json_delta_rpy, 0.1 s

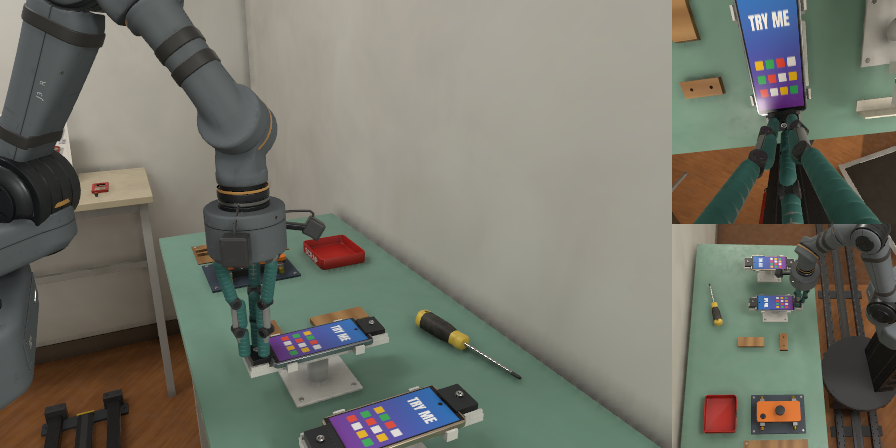R 412 -56 934, -1 0 -100, 51 -86 0, 14. Base. Camera 241 -630 1307, 44 84 -33, 88 -47 -2

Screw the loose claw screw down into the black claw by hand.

{"arm": {"rotation": {"roll": 0.2, "pitch": -0.1, "yaw": 12.5}}}
